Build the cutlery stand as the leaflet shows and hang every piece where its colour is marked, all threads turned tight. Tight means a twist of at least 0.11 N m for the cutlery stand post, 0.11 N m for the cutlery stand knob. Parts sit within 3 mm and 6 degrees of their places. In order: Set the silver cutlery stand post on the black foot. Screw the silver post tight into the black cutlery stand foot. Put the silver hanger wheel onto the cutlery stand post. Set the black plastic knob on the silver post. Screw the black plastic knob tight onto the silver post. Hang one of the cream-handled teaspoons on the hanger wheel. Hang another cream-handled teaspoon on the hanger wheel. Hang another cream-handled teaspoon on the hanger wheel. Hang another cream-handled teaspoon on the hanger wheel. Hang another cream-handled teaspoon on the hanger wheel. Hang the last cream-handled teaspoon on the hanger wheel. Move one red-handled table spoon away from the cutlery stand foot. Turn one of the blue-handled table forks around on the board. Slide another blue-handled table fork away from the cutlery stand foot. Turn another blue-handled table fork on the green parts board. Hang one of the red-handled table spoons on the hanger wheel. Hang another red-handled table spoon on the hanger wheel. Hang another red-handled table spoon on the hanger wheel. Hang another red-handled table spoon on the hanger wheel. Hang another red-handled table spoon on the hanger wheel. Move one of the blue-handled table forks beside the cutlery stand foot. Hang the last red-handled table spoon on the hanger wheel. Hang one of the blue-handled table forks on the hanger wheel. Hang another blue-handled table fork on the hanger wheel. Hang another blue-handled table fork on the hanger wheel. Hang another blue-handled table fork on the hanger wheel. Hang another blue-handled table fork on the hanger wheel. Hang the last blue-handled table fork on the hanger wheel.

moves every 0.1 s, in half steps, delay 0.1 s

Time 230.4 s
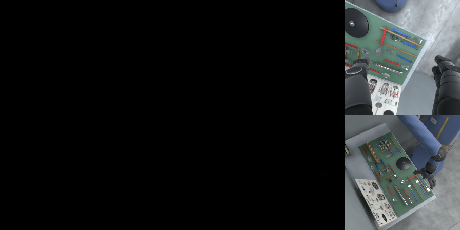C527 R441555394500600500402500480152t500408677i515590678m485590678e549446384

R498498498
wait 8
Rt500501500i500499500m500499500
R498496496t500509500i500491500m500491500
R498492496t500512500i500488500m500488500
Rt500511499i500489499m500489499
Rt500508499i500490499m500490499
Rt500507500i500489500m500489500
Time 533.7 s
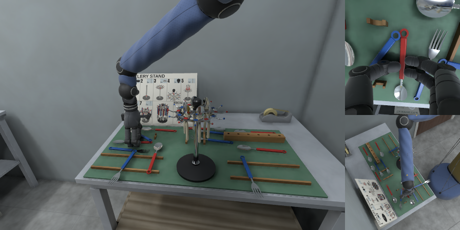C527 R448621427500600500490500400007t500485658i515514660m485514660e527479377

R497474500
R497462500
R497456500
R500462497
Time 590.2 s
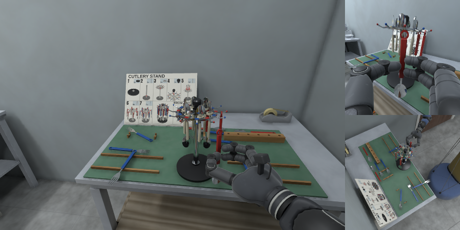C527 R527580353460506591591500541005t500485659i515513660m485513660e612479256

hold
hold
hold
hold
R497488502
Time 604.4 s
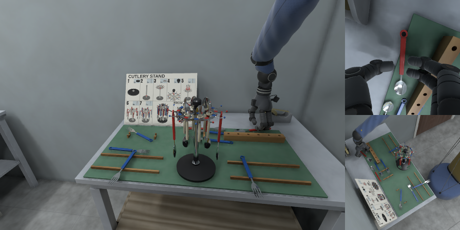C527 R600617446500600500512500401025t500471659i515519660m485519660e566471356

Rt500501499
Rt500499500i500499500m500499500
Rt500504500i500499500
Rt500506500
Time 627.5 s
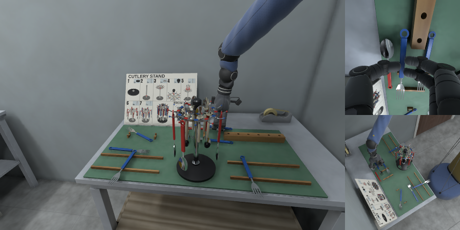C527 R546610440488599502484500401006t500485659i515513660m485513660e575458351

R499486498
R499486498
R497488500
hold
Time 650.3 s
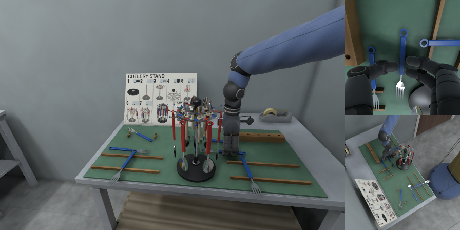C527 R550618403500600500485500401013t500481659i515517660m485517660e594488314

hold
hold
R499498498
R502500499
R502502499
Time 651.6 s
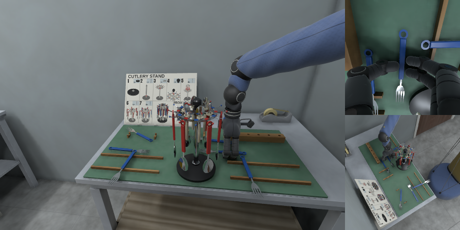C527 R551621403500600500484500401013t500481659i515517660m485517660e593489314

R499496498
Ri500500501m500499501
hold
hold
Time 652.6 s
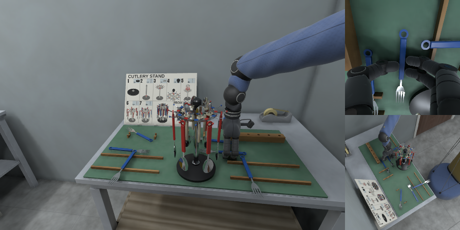C527 R551621403500600500484500401012t500482659i515516660m485516660e593489314

Rt500500499i500499499m500499499
Rt500502498i500498498m500497498
Rt500504497i500496497m500496497
R499496498t500505497
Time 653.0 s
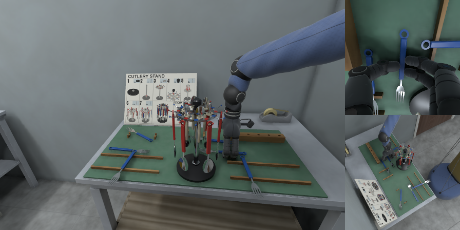C527 R551621403500600500484500401009t500483659i515515660m485514661e593489314

Rt500506497i500496498m500495498
Ri500496498
hold
Rt500504498m500496498
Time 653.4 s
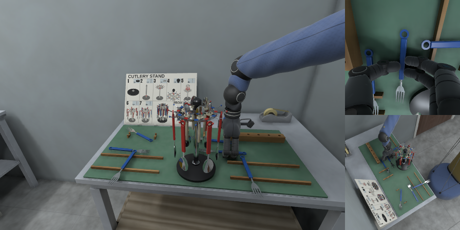C527 R551621403500600500484500401007t500484658i515514660m485514660e593489314

R498494497t500502499i500498499m500497498
R498488497
R499474498
R500462500t500504499i500497499m500497499
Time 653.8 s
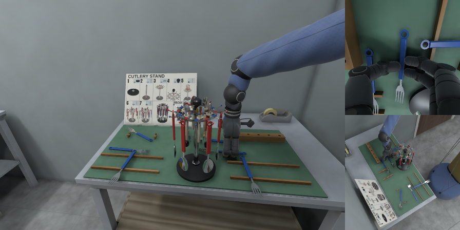C527 R551620403500600500484500401007t500484658i515514660m485513660e593489314

R504456502
R509458506t500505498i500496499m500496499
R512470509t500506497m500495498
R510482507i500495498
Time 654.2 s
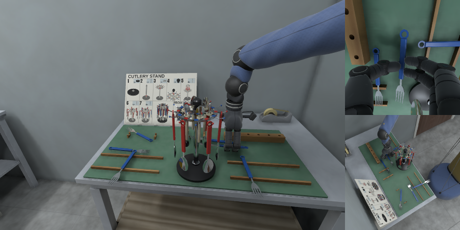C527 R552612404500600500484500401006t500485659i515513660m485513660e595485313

R505490504
hold
R499498498
hold
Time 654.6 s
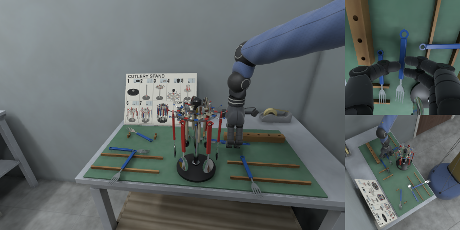C527 R554610405500600500484500401006t500485659i515513660m485513660e595484313

R498496497
R496492495502510503500
R498488491505522506500
R498480484508538514500
R497472480511552522500
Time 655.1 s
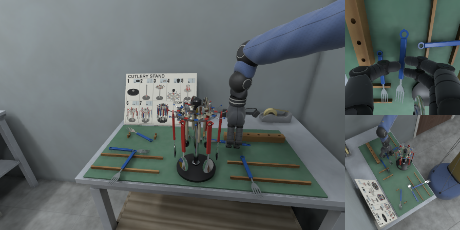C527 R554609404498600502476501403006t500485659i515513660m485513660e597484310

R498468474510564527500
R495464474509570533500
R494464472507572537500
R495466469504570539500
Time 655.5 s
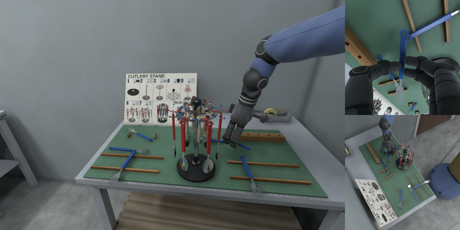C527 R553603400483598513436499423006t500484659i515513660m485513660e604482293

R496468471501568542500e527478415
R495470469498566544500e525470417
R496470468494564546500
R495470466491564549500
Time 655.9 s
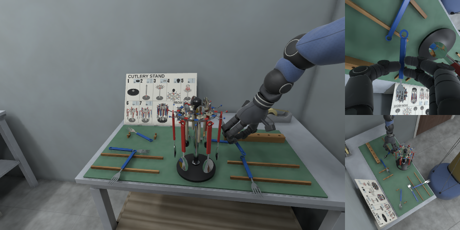C527 R552597394465590527410476464005t500485659i515513660m485513660e610477274

R495472466488562551500
R495472466488558554500
R494474465484556556500
R494476465480552557500
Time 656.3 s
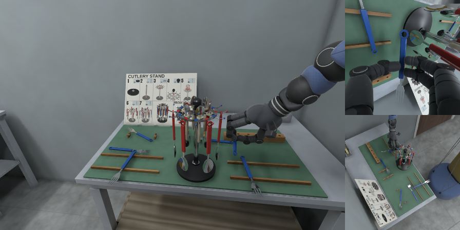C527 R551591387450577539419442510006t500485659i515513660m485513660e614471259

R493478463478550558500
R493478463478548561500
R491482462475544563500
R493484460472540563500
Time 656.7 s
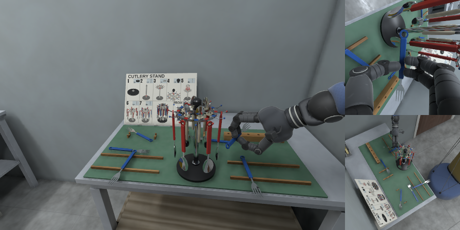C527 R549586380437560549460420545006t500484659i515513660m485513660e615466249

R491486462470536564500t500507495i500497498
R490488460470532567500
R491492457468528568500
R491496457468524568500
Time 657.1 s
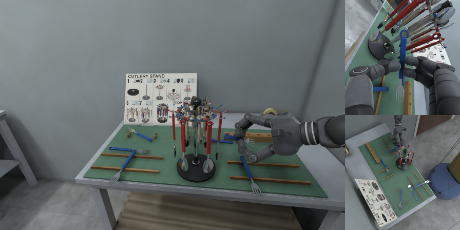C527 R548582372428539557514428568006t500485659i515513660m485513660e615466243

R489498458467520569500
R487502460465516571500e486556488
R484504465466512565500
R478502474471508559500
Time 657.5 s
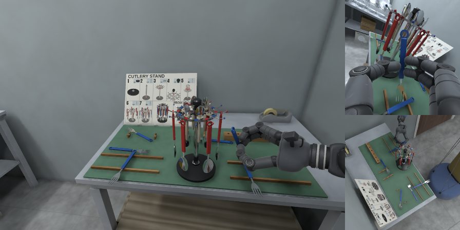C527 R546582364422517561553465577006t500485659i515513660m485513660e613473240

R471498491479504543500
R466496505487502527500
R470492513495502514500
R474492512
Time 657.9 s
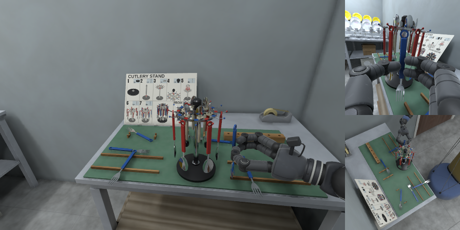C527 R541581362421502562562497579006t500485659i515513660m485513660e610483238

hold
R496496501
hold
hold
R495488504500496500500
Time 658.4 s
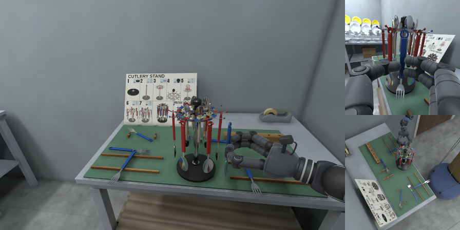C527 R538581364422501562562499578006t500485659i515513660m485513660e609485238

R490480507499492498500
R487476512499490498500
R484480512499492498500
R482486513
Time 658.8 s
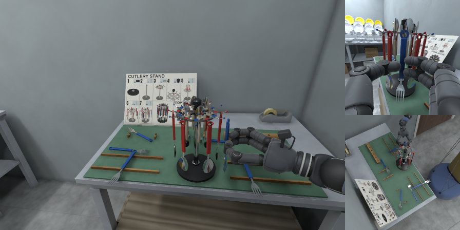C527 R536578365419501559559499581006t500485659i515513660m485513660e610484240

R481494511500498500500
R481500511
R483502510
R486504508499500498500
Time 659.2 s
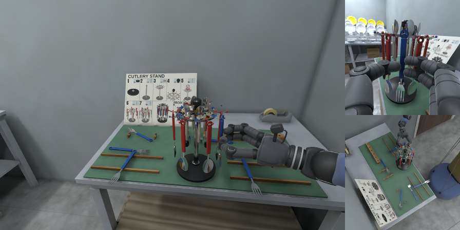C527 R533577368418501557557499582006t500485659i515513660m485513660e610485241

R486504505
hold
hold
hold
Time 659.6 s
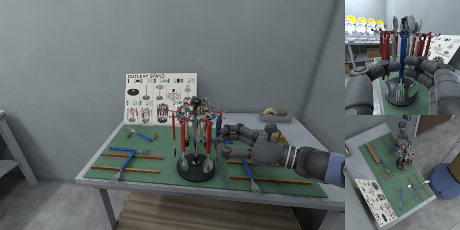C527 R530578370418502557557499582006t500485659i515513660m485513660e609487242

R503498500499498498500t500505496i500497499m500496498
R508500504499494498500t500505497i500497500
R511500514499480498500
R509498523499468498500t500504497i500498499e493524548
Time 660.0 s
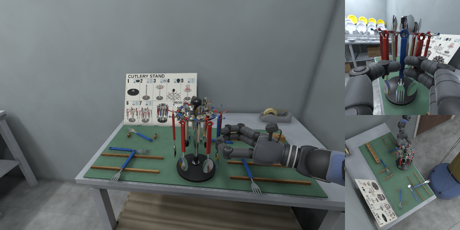C527 R532578370417503555555499583006t500485658i515513660m485513660e609486243

R511496524500468500500m500497498e491526552
R507496520500472500500i500498499e493520555
R504496515499474498500t500504498e494512559
R504494515499476498500e494506566
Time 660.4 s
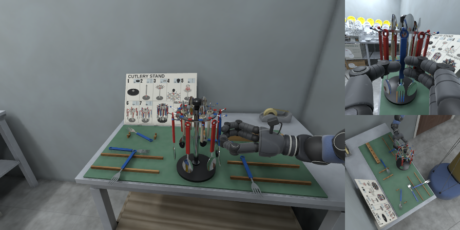C527 R534579374407502536536499593006t500485658i515513661m485514660e608491253

R502494516499478498500e493508575
R501496514499478498500e492504576
R500496513500480500500
R500494513500480500500
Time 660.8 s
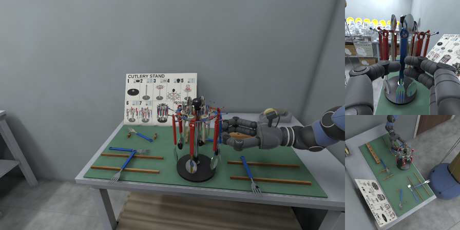C527 R535579377402503521521500598006t500485658i515513661m485514660e607492266

R498494511499482498500
R497496512499482498500
hold
R496498495502502499500
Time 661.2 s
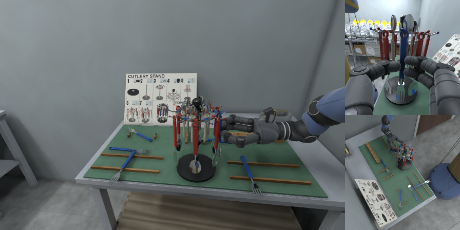C527 R535579380400502509509500600006t500485658i515513661m485514660e605489281

R499498488502508499500
R498496491500506500500t500503498m500497499
hold
R497498500
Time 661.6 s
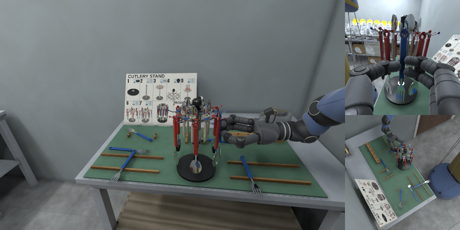C527 R535579379401503511511500599006t500485658i515513661m485514660e606490278

hold
hold
hold
hold
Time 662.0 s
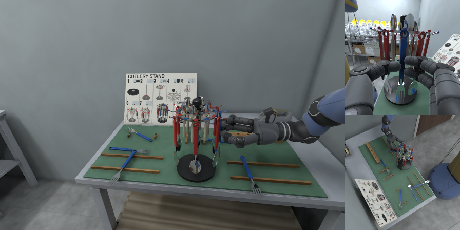C527 R535579379401503511511500599006t500485658i515513661m485514661e606490278

hold
hold
hold
hold
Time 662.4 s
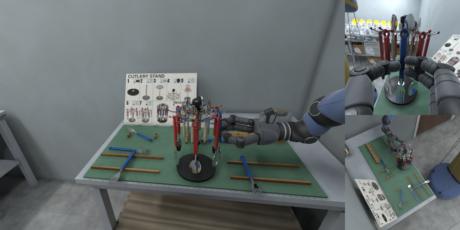C527 R535579379401503511511500599006t500485658i515513661m485514661e606490278

R499498498501504502500
R500500497502508503500t500502499
Rt500501500i500499500m500499500
Rt500499500i500501500m500501500
